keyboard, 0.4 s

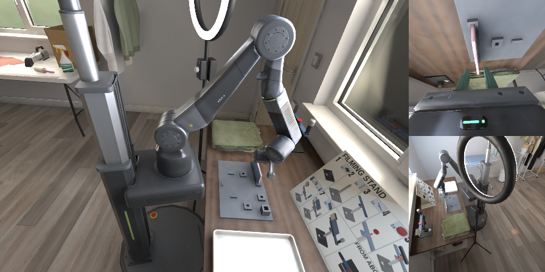R 305 626 680, 2 82 57, -100 0 4, 32. Base. Camera 743, 4 59 81, 100 -6 0

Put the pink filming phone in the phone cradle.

> f28 w10
